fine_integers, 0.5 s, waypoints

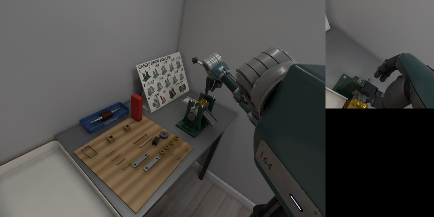R -86 -660 209, 0 0 -100, -76 -65 0, 34, tips 15 22 125, 24 72 126, 7 71 126, -10 41 63, -22 40 56. Base. Camera 351 146 703, -18 -78 -60, -98 14 11
-8552,-66031,20915,28494,-13153,56,3424,1498,2216,12456,2402,7158,12594,711,7122,12597,-1003,4069,6257,-2204,3998,5571,0,0,0

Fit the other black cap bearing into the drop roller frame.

2354,-59032,21838,31069,-4447,94,3410,1509,2198,12457,2400,7184,12592,610,7122,12597,-997,4000,6593,-2146,3977,5895,-3,-4,2
